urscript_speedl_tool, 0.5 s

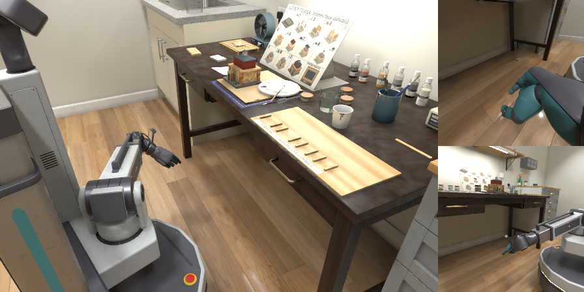R -238 916 1293, 42 77 49, 76 0 -65, 13, tips 15 25 122, 15 70 123, 6 36 87, -9 32 78, -18 32 70. Base. Camera 1267, -1 54 84, 100 2 0

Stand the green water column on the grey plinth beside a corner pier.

speedl(in_tool([-0.064, 0.001, 0.076, 0.00, 0.00, 0.00]), a=5)
rq_move(221)
set_thumb([0.000, 0.000, 0.000])
set_index([0.000, 0.000, 0.000])
set_middle([0.000, 0.000, 0.000])
set_ring([0.000, 0.000, 0.000])
set_little([0.000, 0.000, 0.000])
set_base([0.000, 0.000, 0.000])
